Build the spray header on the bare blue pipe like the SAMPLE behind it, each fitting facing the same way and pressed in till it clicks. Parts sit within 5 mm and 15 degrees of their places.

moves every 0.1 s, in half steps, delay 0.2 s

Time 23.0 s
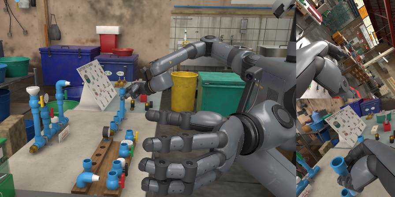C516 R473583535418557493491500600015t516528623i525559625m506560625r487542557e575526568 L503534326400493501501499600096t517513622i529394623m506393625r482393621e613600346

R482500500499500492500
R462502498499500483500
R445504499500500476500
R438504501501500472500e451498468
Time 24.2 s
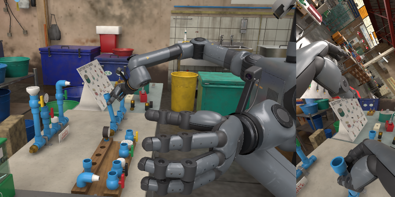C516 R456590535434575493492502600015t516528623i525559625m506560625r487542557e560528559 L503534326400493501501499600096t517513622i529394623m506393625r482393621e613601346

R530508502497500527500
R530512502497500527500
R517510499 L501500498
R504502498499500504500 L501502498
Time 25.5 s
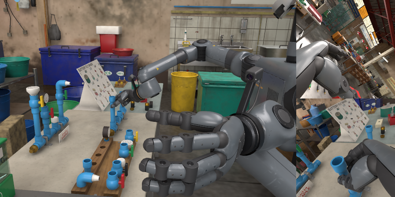C516 R461593535420560491491503600014t517529623i525559625m506560624r486543557e565531563 L504534325400493501501499600096t517513622i529394623m506393625r482393621e613601346

R499546502
hold
R497544500
hold
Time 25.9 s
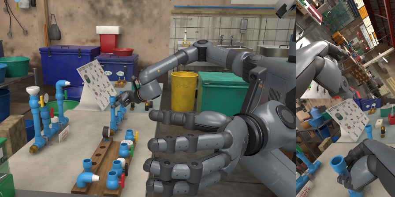C516 R462594535419558492491502600014t518529623i525559625m506560624r486543557e564531563 L504534325400493501501499600096t517513622i529394623m506393625r482393621e613601346

R497542500
R497530500
R497516500
R497504500 L492500503
R500494500
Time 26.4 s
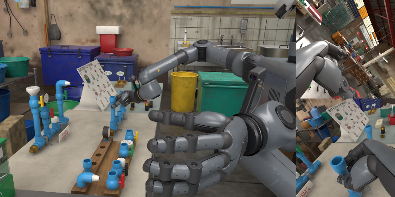C516 R462594535420559492491502600014t517529623i525559625m506560624r486543557e565531563 L504534325400493501501499600096t517513622i529394623m506393625r482393621e613601346

R500492500
hold
R502494501 L500500500
hold
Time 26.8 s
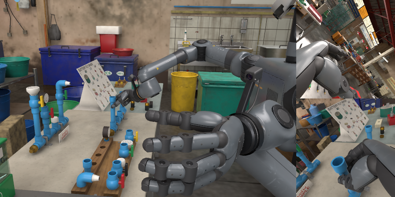C516 R461593535421561491491503600014t516529623i525559625m506560625r486543557e565530563 L503534326400493501501499600096t517513622i529394623m506393625r482393621e613601346

Rt506538483i498478491m500480490
Rt502514496i499492498m500493497
Rt500499500i500501500m500501500
Ri500501500
Rt500499500i500502500m500502500
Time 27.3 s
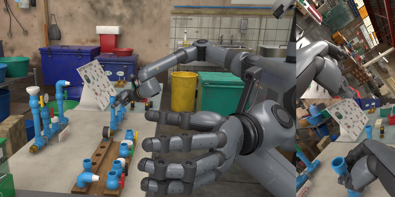C516 R462593535421561491491503600016t515527623i525560625m506560625r486543557e565530563 L503534326400493501501499600096t517513622i529394623m506393625r482393621e613601346

Rt501499500i500502500m500502500
Rt501497499i501507499m500506499r500499502
Rt502492499i501511499m500511499r500499505
Rt501488500i501515500m500515500r500499505
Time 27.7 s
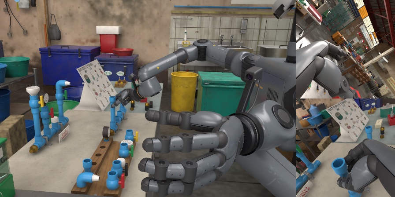C516 R462592535421560491491503600022t516525623i525563625m506564625r486542557e566530564 L503534326400493501501499600096t517513622i529394623m506393625r482393621e613601346

Rt501488501i501515500m500514500r500499506
R500500497t500493501r500499505 L501500498
Rr500499504
hold
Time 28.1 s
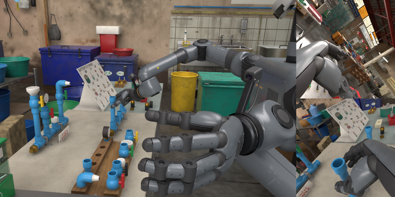C516 R462593535421561491491503600051t517512624i527580625m506580624r487541564e566530564 L503534326400493501501499600096t517513622i529394623m506393625r482393621e613601346

Rr500500501
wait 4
R503498500
R517488502
R534476501
R549472487
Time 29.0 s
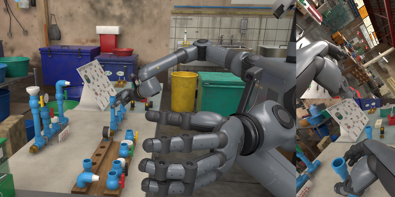C516 R463592535421561491491503600053t517512624i527582625m506581624r487540566e567529564 L503534325400493501501499600096t517513622i529394623m506393625r482393621e613601346

R553478464e514480505
R543494434 L500500500
R528510410
R516522400501500498500 L498502499
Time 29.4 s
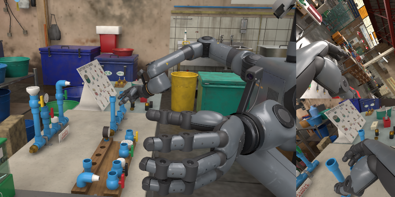C516 R473587528421560491491503600053t517512624i527582625m506581624r487540566e569526565 L503533326400493501501499600096t517513622i529394623m506393625r482393621e613600347

R508520397
R503518396
R499518398502500501500
R494520398
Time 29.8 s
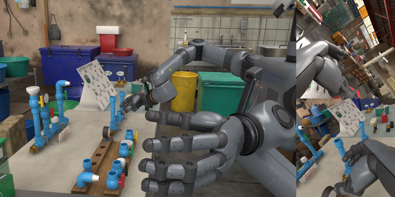C516 R476591506421561492491502600053t517512624i527582625m506581624r487540566e555531555 L503534325400493501501499600096t517513622i529394623m506393625r482393621e613600347

R489518400e441516419 L499500502
R487518400e446500407
R485516399501500498500e453492400
R482516399e461496396
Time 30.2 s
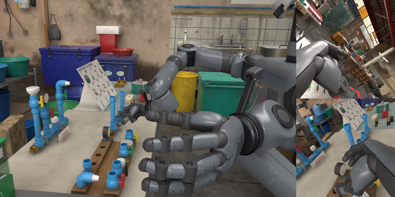C516 R474595484421561492491501600053t517512624i527582625m506581624r487540566e542534537 L503534326400494501501499600096t517513622i529394623m506393625r482393621e613601346

R481516398e469500393 L501500498
R479518399e479504396
R477518402e487518400
R477516405e492528403
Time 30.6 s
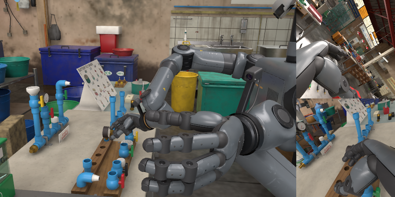C516 R470599462421561493492501600053t517512624i527582625m506581624r487540566e535534513 L503534325400493501501499600096t517513622i529394623m506393625r482393621e613600346

R479514409
R483512426500498500500
R488510450
R494504476
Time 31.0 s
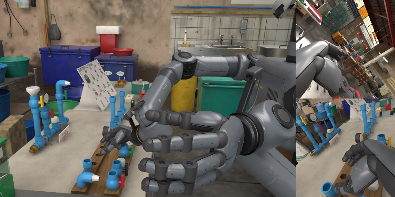C516 R465603442421561493492500600053t517512624i527582625m506581624r487540566e535540494 L503534325400493501501499600096t517513622i529394623m506393625r482393621e613601346

R500502494500500500500
hold
R499500502
hold
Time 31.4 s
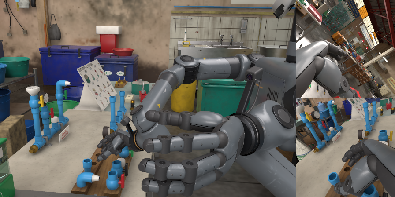C516 R465603439421561493492500600053t517512624i527582625m506581624r487540566e535541490 L503534326400493501501499600096t517513622i529394623m506393625r482393621e613601346

R497502500t500503500i500497500m500498500
R486512498500498500500t500505500i500495500m500495500
R470522498
R463526497501498498500t500504500i500495500m500495500
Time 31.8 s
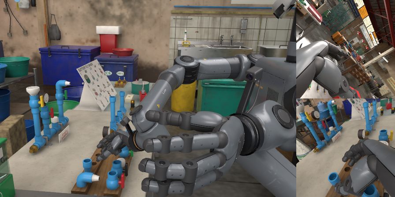C516 R463604439421561493491500600049t517514624i527579625m506579624r487540566e536542490 L503534326400493501501499600096t517513622i529394623m506393625r482393621e613601346

R463526497t500504500i500495500m500495500
R470526498t500504500i500495500
R476520497t500504500i500495500m500496500
R486510498t500504500i500495500m500496500
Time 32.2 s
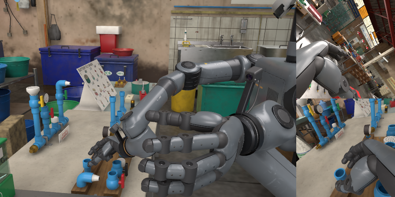C516 R456610438422562493490500600038t517519624i526573625m506573624r487540566e537547484 L503534325400494501501499600096t517513622i529394623m506393625r482393621e613601346

Rt500504500i500495500m500496500
R500500500t500505500i500495500m500496500
Rt500505500i500495500m500496500
Rt500505500i500495500m500496500
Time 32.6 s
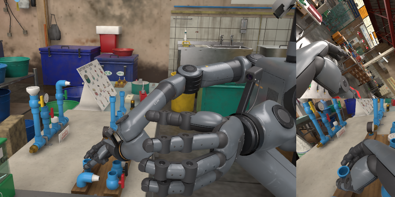C516 R454612438422562493490500600028t517523624i525567625m506568624r487540566e538549483 L503534326400493501501499600096t517513622i529394623m506393625r482393621e613601346

Rt500500499i500500499m500495500
Rt500507498i500497499m500498499
Rt502518495i499492497m500494497r500500498
R500496500t503528491i499487496m500490495r500500497
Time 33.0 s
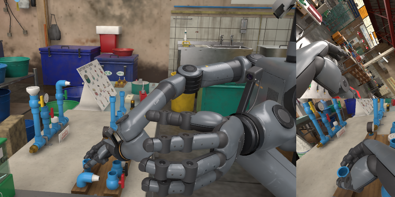C516 R454611438422562493490500600026t517524624i525566624m506566625r487540566e538549483 L503534326400493501501499600096t517513622i529394623m506393625r482393621e613601346

R500478500t503529491i499485496m500488495
R502456501t503527491m500488495r500500497
R502442504r500500497
R505438510i499485495
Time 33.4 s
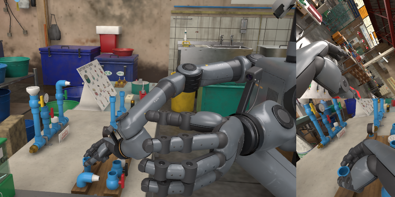C516 R454607438422562492490500600022t516527623i525566625m506566624r487541563e537546484 L503534325400493501501499600096t517513622i529394623m506393625r482393621e613601346

R521448537r500500497
R536462569
R543474591
R543482599t504527490r500501498e500468603
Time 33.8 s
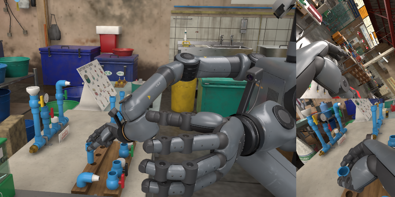C516 R458596446422562492490500599022t516527623i525566625m506566624r487541560e535536496 L503534325400493501501499600096t517513622i529394623m506393625r482393621e613601346

R540486599
R538488600 L500500500
R535490600500502500500r500501499
R532494603
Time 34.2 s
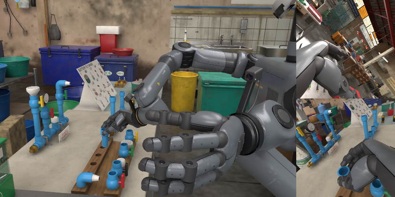C516 R466592467422562492490500599022t516528623i525566625m506566624r487541558e536529518 L503534326400493501501499600096t517513622i529394623m506393625r482393621e613601346

R528496605
R525496605
R522498605
R519500605
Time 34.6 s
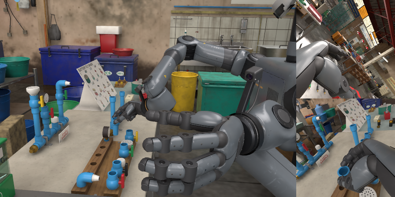C516 R473591489422562492490500600022t516528623i525566625m506566624r487542557e544524538 L503534326400493501501499600096t517513622i529394623m506393625r482393621e613601346

R517500605
R514502605t505526491i499484495r500501499
R512504607
R511504606500502500500
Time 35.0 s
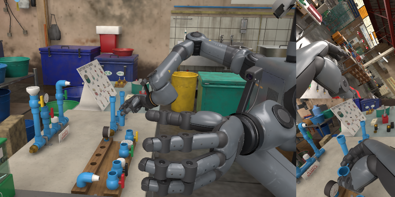C516 R476591512422562492490500600022t516527623i525566625m506566624r486543557e558521554 L503534326400493501501499600096t517513622i529394623m506393625r482393621e613601346

R510506607
R508506606
R509506604
R508506600
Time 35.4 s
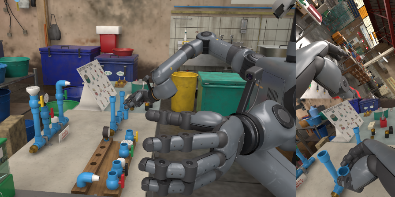C516 R478592535422562493491500600022t517527623i525566625m506566624r486543556e573521566 L503534326400493501501499600096t517513622i529394623m506393625r482393621e613601346

R507504580
R504502556
R503500530
R501500508e501494498
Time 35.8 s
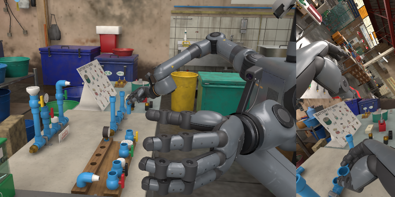C516 R479593553421562493491500600022t517527623i525566625m506566624r486543556e584522571 L503534326400493501501499600096t517513622i529394623m506393625r482393621e613601346

L501500498
hold
R497500500
R477500499501500493500
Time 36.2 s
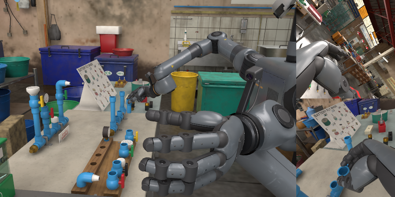C516 R479593554422562493491500600022t517527623i525566625m506566624r486543556e584521571 L503534325400493501501499600096t517513622i529394623m506393625r482393621e613601346

R454500497502500483500
R433502494501500477500
R425504495501500474500
R437508495502500480500
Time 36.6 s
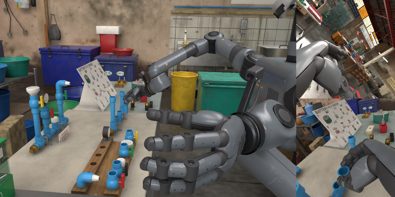C516 R471594554428569494491500600022t517527623i525566625m506566624r486543556e576521568 L503534326400493501501499600096t517513622i529394623m506393625r482393621e613601347

R457514497501500487500
R480518501501500493500 L500498503
R493518502
R493512502 L500500500
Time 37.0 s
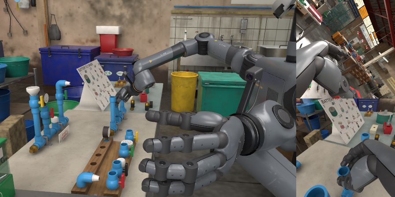C516 R461597553437577494491500600022t517527623i525566625m506566624r486543556e567523562 L503534326400493501501499600096t517513622i529394623m506393625r482393621e613601346

R490504499500500503500
R501504498499500513500
R516506500499500523500
R521510500497498527500e516502512
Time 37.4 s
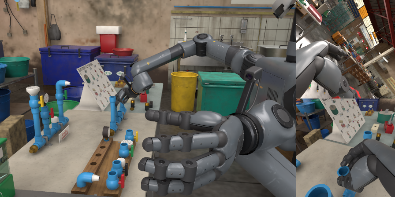C516 R460599553434575494491500600022t517527623i525566625m506566624r486543556e566524562 L503534326400493501501499600096t517513622i529394623m506393625r482393621e613601347

R518512500497498527500 L503498500
R510508498498500517500
hold
hold
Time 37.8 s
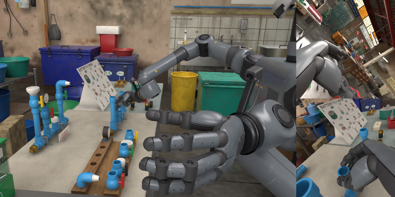C516 R463601553422562493491500600022t517527623i525566625m506566624r486543556e569525564 L503534326400493501501499600096t517513622i529394623m506393625r482393621e613601347

hold
R500510500t505538483i498477491m500482492r500499501
R500522500t506546476i498473488m500478489
R500528500t507548474i498471487m500476488
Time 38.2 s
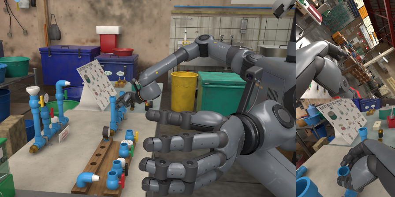C516 R463602553422562493491500600022t517528623i525566625m506565624r486543556e568525564 L503534326400493501501499600096t517513622i529394623m506393625r482393621e613601347

R500528500m500476488
R500536500r500501499
R500544500t507548472i498472488
R500546500
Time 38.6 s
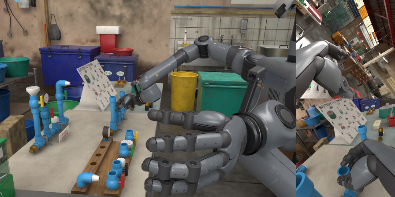C516 R463603553421561493491499600021t517528623i525566625m506565624r486543557e567527564 L504533325400493501501499600096t517513622i529394623m506393625r482393621e613600347

hold
hold
hold
R497528500
R497514500
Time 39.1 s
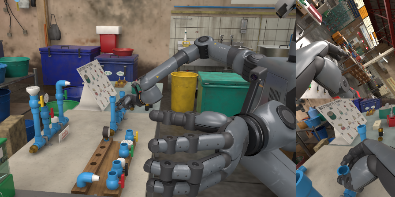C516 R463604553420560494491499600021t518529623i525566625m506566624r486543556e567527564 L504534325400493501501499600096t517513622i529394623m506393625r482393621e613601347

R497502500
R498494499
R498492499
hold
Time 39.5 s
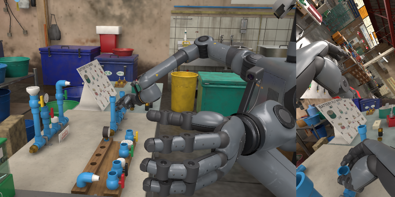C516 R463603553422562493491500600021t516529623i525566625m506566624r486543556e568526564 L503534326400493501501499600096t517513622i529394623m506393625r482393621e613601346

R500494500 L500500500
hold
hold
R502494501t510547473
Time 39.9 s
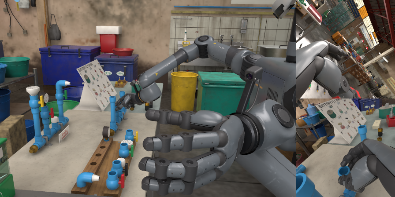C516 R463603553422562493491500600021t515529623i525566625m506566624r486543556e568526564 L503534326400493501501499600096t517513622i529394623m506393625r482393621e613601346

R502490501
hold
hold
hold
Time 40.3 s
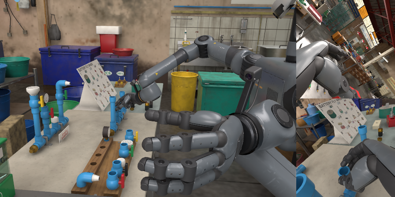C516 R463603553422563493491500600020t515529623i525565625m506566624r486543556e568526565 L503534326400494501501499600096t517513622i529394623m506393625r482393621e613601346

Rt506527491i499486496m500486495
Rt501500500i501506502m500499500
Rt501499500i501507502m500501500
Rt501499499i501508501
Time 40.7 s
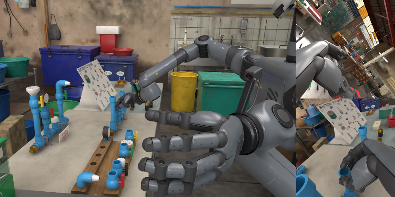C516 R463602553422562493491500600019t513528623i525559623m506567625r486543556e568526564 L503534326400493501501499600096t517513622i529394623m506393625r482393621e613601346

Rt502499499i501507500m500502499
Rt501499500i500505500m500502500
R498502499t502492500i501508500m500508500r500498504
Rt503485500i501512500m500513500r500499505 L501500498
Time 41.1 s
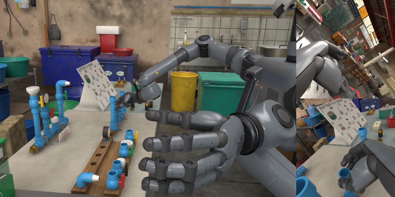C516 R463601553422562493491500600027t514525622i525569624m506569624r486543556e569525565 L503534326400493501501499600096t517513622i529394623m506393625r482393621e613601347

Rt502484501i501514500m500515500r500499505
R501502498t501490501i501509500m500509500r500499506
Rt500497501m500503500
Rr500499504
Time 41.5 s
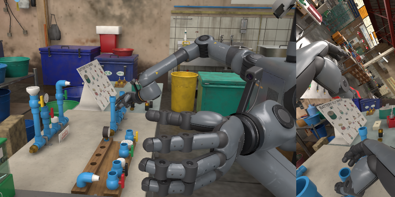C516 R463601553422562493491500600057t516509623i527583625m506584625r487542562e569526565 L503534325400493501501499600096t517513622i529394623m506393625r482393621e613601347

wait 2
Rr500500501
hold
R510492501
R528478501
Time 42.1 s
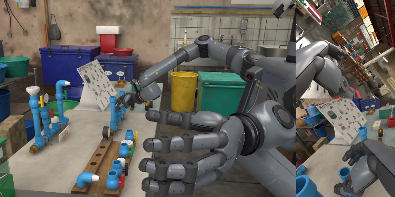C516 R463602553422562493491500600057t516510624i527583625m506584625r487541566e569526565 L503534325400493501501499600096t517513622i529394623m506393625r482393621e613601347

R542468486
R546470463500504500500 L502500501
R537480431500506500500e489488491
R519496405501506498500e454492470
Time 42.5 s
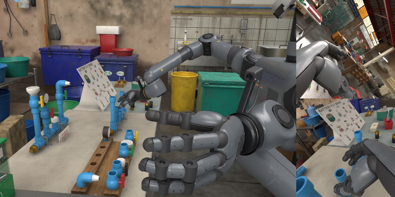C516 R471596550422562494492500600057t516510624i527583625m506584625r487541567e574523567 L503534326400493501501499600096t517513622i529394623m506393625r482393621e613601347

R510506392501508496500e432500456
R508508388500508497500e426506448 L500500497
R510506389501508498500e425506440
R510506392501508498500
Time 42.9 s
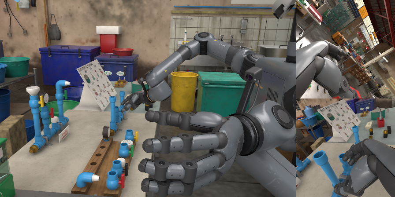C516 R475596528423564498497500600057t516510624i527583625m506584625r487541567e562522559 L503534325400493501501499600096t517513622i529394623m506393625r482393621e613601347

R509508390501508498500
R510508392501508498500 L499500502
R510508392501508498500
R510506392498508499500
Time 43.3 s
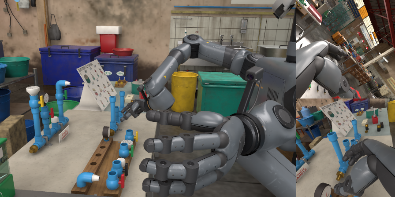C516 R477598504424564504504498600057t516510624i527583625m506584625r487541567e547526543 L503534325400494501501499600096t517513622i529394623m506393625r482393621e613601347

R510506392498508499500
R510508392501508498500e462504392
R510508389501506498500e472482374
R510504389501506498500e485478369
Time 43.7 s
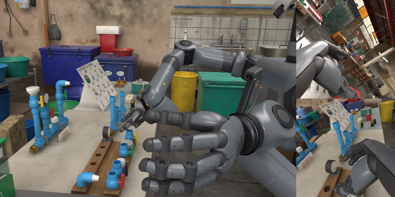C516 R480599481425565509510498599057t516510624i527583625m506584625r487541567e537530523 L503534326400493501501499600096t517513622i529394623m506393625r482393621e613601347

R511506390500508497500e497484370
R510506392500508497500e509492372
R509506393501506498500e514514384
R510506394501506498500
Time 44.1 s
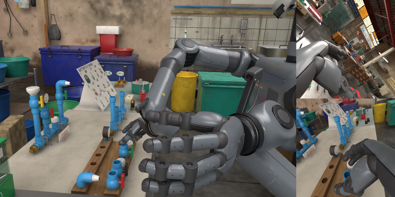C516 R482601457426566514516497599057t516510624i527583625m506584625r487541567e536526494 L503534326400493500501499600096t517513622i529394623m506393625r482393621e613601347

R510506407500506497500
R507504429
R506502457500502500500
hold
